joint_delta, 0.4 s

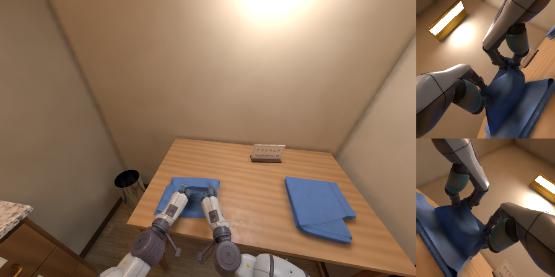R joints 29 34 -62 118 -65 -56 69, 589 -15 100, 84 -7 -54, 52 35 78, 0, tips 21 54 150, 28 74 155, 5 67 152. L joints 5 27 -23 120 -40 -16 40, 602 115 99, 81 -5 -58, -50 44 -75, 0, tips 24 -56 150, 32 -74 155, 6 -69 153. Torso joints 522. Base. Head 0 35. Camera 171 0 733, 81 0 -58, 0 -100 0

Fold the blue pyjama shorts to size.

R484497494486451498531500t504524489i501477491m501494497 L464458535488458555500500t501479490i498523491m501507497 B500500500
